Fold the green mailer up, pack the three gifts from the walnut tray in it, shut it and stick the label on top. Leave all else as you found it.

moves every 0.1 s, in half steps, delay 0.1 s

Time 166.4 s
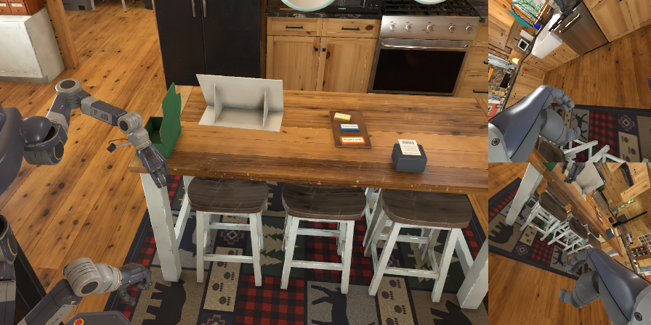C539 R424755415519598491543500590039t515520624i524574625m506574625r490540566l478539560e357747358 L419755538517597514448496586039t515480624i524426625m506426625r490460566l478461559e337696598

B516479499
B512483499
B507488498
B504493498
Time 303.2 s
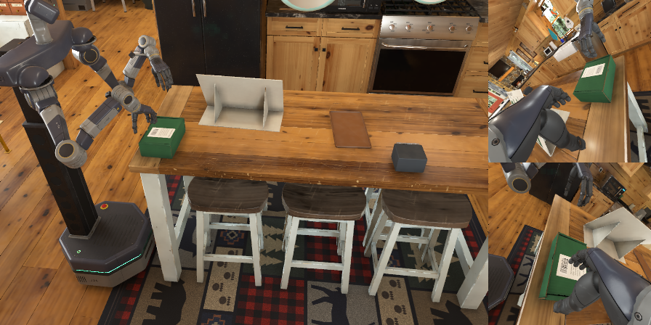C539 R381756632497600502550500587084t515497625i521596625m504596625r487597621l473593608e326744557 L392752721513597479450525583083t515502625i521404626m504404625r487404622l472403606e338773743

R462486357521540478500e303570501
R462494355520542476500e312574540
R470498384516534481500e357560554 L504504501
R488500441508516492500
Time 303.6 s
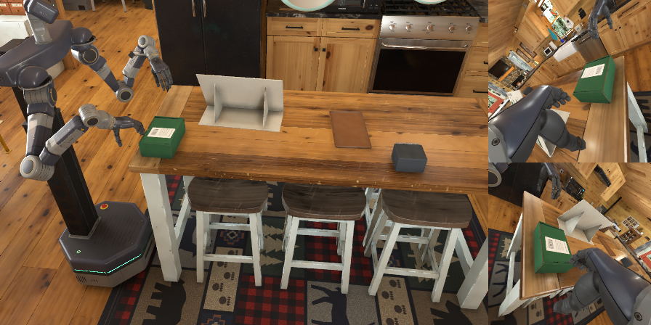C539 R373753602517597515572477566084t515497625i521596625m504596625r487597621l473593608e291758561 L392752720513597479450525583083t515502625i521404625m504404625r487404622l472403606e338773743

hold
R508504500
hold
R501502498500500500500
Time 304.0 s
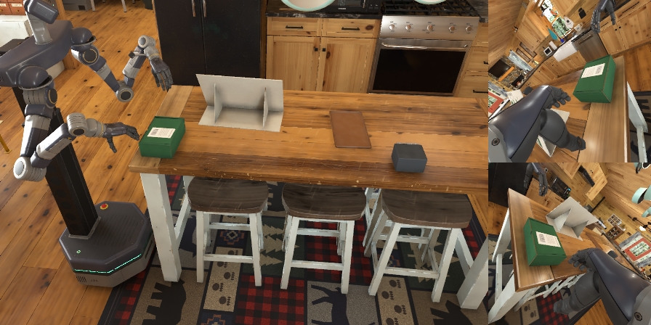C539 R372752598519597517573474563084t515497625i521596625m504596625r487597621l473593608e290759562 L392752720513597479450525583083t515502625i521404625m504404625r487404622l472403606e338773743

hold
L499502502
hold
hold
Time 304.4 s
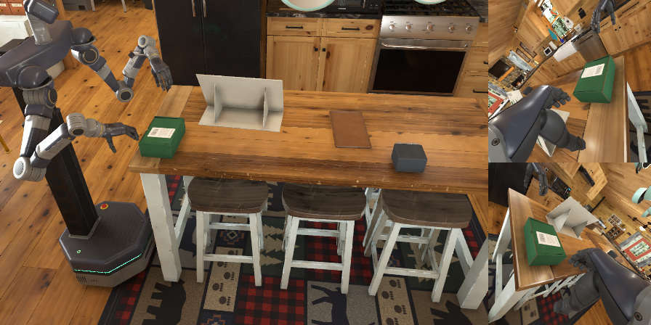C539 R372752598520597517573474563084t515497625i521596625m504596625r487597621l473593608e290759562 L391752720513597479450525583083t515502625i521404626m504404625r487404622l472403606e338773743

hold
hold
hold
hold
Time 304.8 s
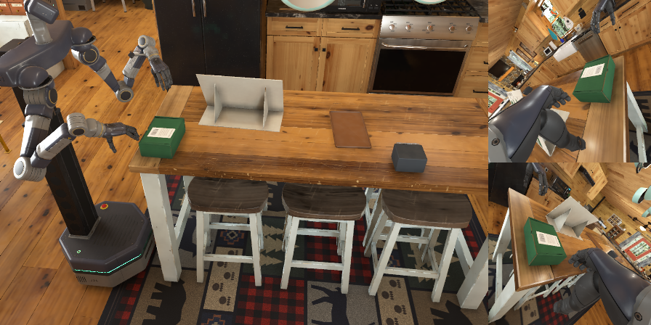C539 R372752598520597517573474563084t515497625i521596625m504596625r487597621l473593608e290759562 L391752721513597479450525583083t515502625i521404625m504404625r487404622l472403606e338773743

hold
hold
hold
hold
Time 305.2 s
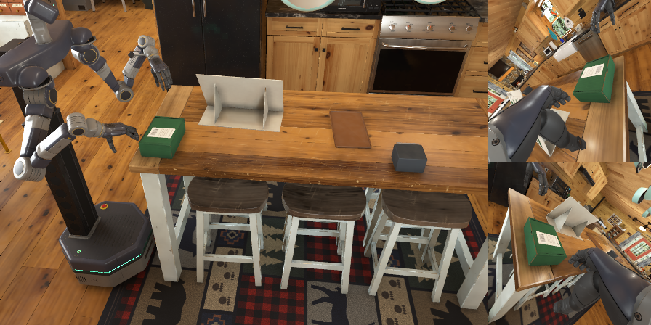C539 R372752598520597517573474563084t515497625i521596625m504596625r487597621l473593608e290759562 L391752721513597479450525583083t515502625i521404625m504404625r487404622l472403606e338773743

done
